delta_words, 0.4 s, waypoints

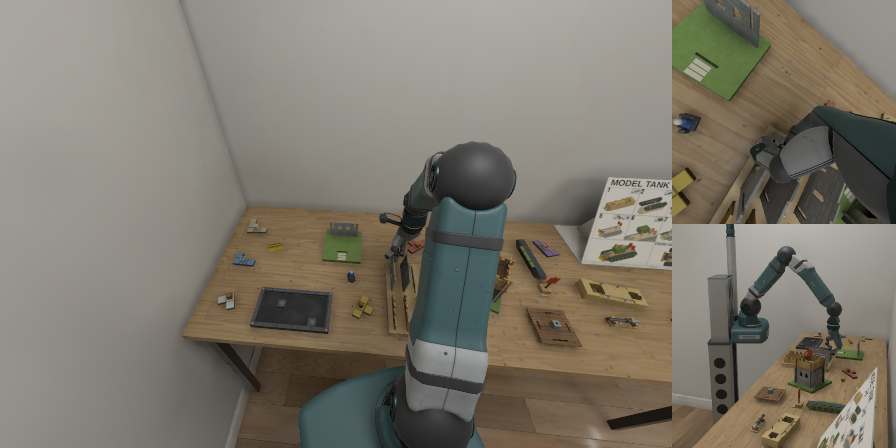R 198 686 505, -16 80 -58, 21 60 77, 0, tips 49 36 102, 20 35 106, 6 43 74. Base. Camera 1552, 0 71 70, 100 0 0

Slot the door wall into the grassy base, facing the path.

R down 2 ccw 1t498500501i500500500m500500500 B500500500
